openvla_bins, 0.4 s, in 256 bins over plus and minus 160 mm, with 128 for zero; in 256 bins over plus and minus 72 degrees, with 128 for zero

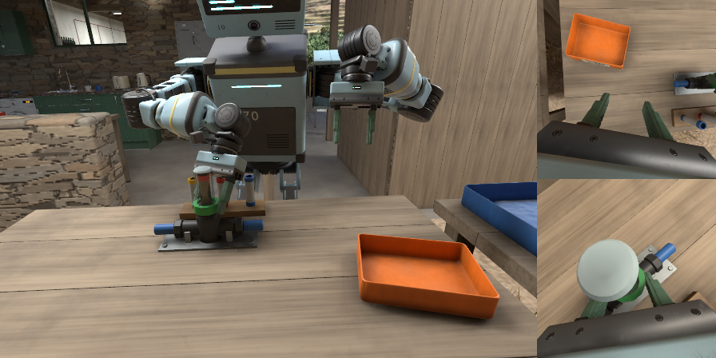R -136 61 667, -24 95 -18, -89 -14 44, 58. L 188 -89 653, -7 100 -1, -97 -6 24, 58. Camera 380, -3 -93 -36

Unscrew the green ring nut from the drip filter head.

126 127 128 126 62 102 102 128 128 128 128 128 128 134
